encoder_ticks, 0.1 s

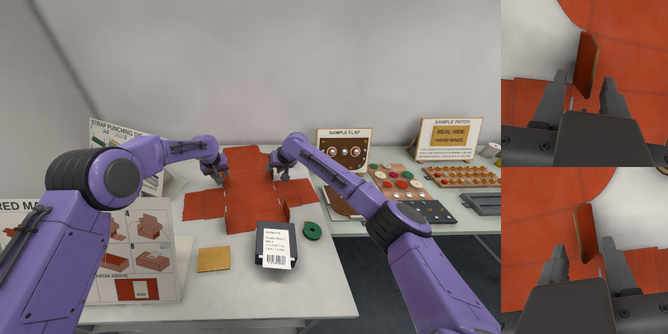R joints 74 21 109 57 -89 -77 50, 724 -119 66, 40 23 -89, 13 -97 -20, 40. L joints 116 -5 15 60 0 -42 37, 697 98 64, 34 -15 -93, 13 -97 20, 40. Torso joints 718. Base. Head -2 42. Camera 136 -2 620, 74 -3 -67, -3 -100 0
2891,2291,3292,2696,1030,1176,2612,40,3369,1997,2224,2729,2045,1570,2469,40,718,0,0,2048,2025,2529

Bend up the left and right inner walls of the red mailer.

2886,2359,3281,2791,1090,1085,2662,40,3438,2019,2221,2862,2037,1591,2464,40,718,0,0,2048,2025,2529
